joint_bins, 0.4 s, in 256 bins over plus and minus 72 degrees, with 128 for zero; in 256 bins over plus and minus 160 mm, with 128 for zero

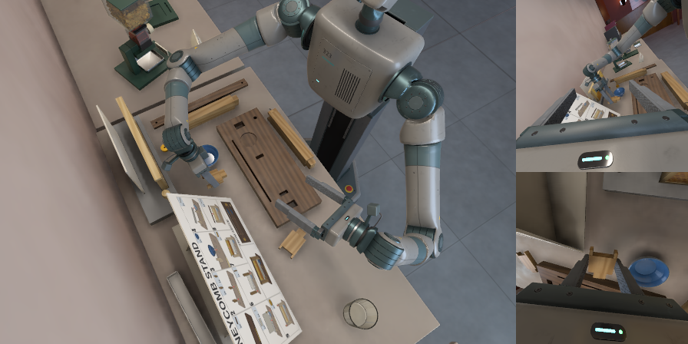R joints 61 36 -63 97 -95 93 70, 583 -147 78, -16 28 -95, -28 -93 -23, 60. L joints 33 41 -4 118 -64 76 -56, 513 166 370, 7 -98 -19, -93 0 -37, 128. Torso joints 764. Base. Camera 819 313 1178, -31 -29 -91, -70 71 1

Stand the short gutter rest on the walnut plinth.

121 137 136 142 133 116 106 100 128 128 128 128 128 128 128 255 128 128 128 128
